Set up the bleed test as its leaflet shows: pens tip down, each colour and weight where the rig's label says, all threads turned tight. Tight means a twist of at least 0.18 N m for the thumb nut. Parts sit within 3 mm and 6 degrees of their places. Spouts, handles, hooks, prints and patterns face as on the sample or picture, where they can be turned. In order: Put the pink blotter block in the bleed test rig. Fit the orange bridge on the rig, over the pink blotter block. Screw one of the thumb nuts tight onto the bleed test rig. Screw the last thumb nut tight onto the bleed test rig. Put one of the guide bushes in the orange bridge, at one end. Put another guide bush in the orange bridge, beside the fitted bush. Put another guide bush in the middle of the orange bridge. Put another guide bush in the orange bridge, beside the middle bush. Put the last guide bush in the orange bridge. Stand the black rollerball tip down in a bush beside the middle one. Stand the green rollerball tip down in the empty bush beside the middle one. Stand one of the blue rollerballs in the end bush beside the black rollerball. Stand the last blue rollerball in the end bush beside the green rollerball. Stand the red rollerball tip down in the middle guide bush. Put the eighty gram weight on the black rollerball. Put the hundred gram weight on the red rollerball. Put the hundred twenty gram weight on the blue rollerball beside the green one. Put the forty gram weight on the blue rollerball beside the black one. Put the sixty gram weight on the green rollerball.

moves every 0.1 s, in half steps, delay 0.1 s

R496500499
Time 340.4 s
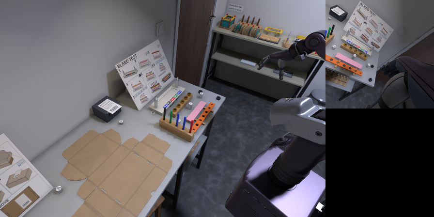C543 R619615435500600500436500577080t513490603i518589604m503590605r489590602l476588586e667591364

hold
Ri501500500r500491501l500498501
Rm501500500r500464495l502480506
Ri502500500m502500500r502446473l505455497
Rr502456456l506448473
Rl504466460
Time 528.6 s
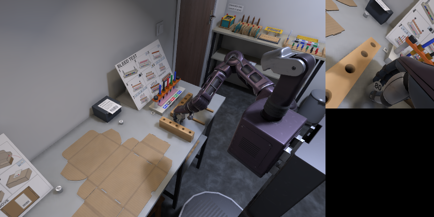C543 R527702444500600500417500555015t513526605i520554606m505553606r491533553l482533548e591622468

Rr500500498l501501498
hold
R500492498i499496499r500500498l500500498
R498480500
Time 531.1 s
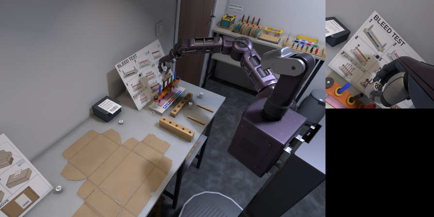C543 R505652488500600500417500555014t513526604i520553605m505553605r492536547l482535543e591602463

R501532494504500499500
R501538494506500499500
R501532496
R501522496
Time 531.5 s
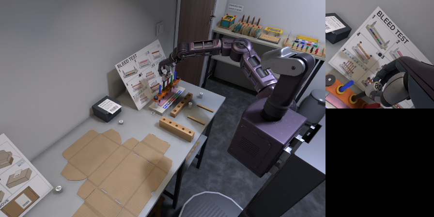C543 R506657488500600503417499556014t513526604i520553605m505553605r492536547l482535543e591604463

R501514496
R501510496
hold
hold
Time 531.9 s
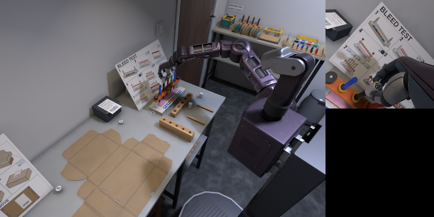C543 R506661488500600503417498556014t513526604i520553605m505553605r492536547l482535543e591605464

hold
R502502498
R502506498
R503508496
R501506496
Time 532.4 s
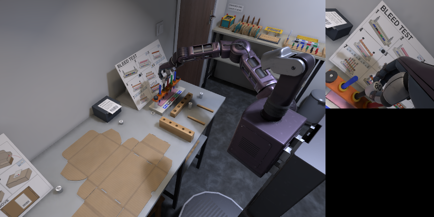C543 R506662488500600503417498555014t513526604i520553605m505553605r492536547l482535543e591606464

R501504496
R499504496t500510498i499495499m500495499
Rt500503499i500498499m500498499
R499500496t500499500i500501500m500501500
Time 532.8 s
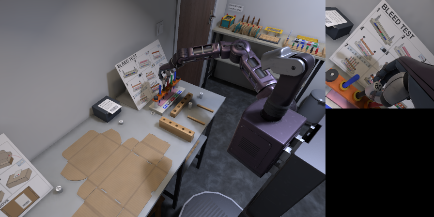C543 R506664488500600503417498556015t512526604i520553605m505553606r492536547l482535543e591606464

Rt500497500i500503500m500503500
Rt500495500i500505500m500505500
Rt500493500i500507500m500507500r500500501l500499503
Rt501495500i500505500m500505500r500498506
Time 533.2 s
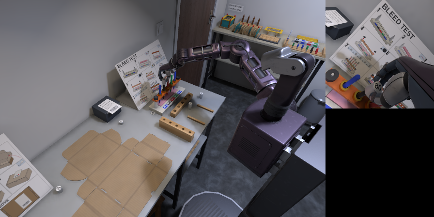C543 R506664488500600503417498556021t512523605i520556605m505556606r492536547l482535543e591606464

Rl501498505
Rr500499503l500499502
Rr500500502l501498503
Rr500500502
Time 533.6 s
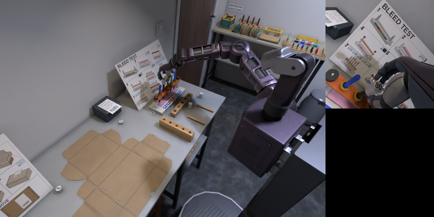C543 R506664488500600503417498555031t513518605i520561605m505561606r492534553l482533548e591606464

hold
Rr500500502l500500501
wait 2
R501486496l500501501
R502470498
R516452501
